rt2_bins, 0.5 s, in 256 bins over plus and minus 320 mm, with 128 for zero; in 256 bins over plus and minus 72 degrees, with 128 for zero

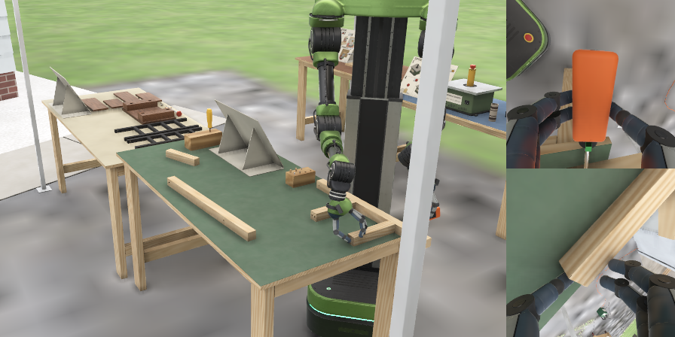R 650 -20 837, 19 55 -81, -20 83 52, 36, tips 0 -28 145, 12 30 145, -12 18 146. L 379 237 823, 21 12 -97, 69 68 24, 35, tips 0 26 145, 12 -26 146, -12 -26 146. Base. Camera 2438 14 1815, -90 -21 -38, -22 97 0

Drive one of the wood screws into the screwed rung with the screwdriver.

0 128 128 128 128 128 128 213 128 128 128 128 128 128 128 128 128 128 128 128 128 128 128 214 128 128 128 128 128 128 128 128 128 128 128 128
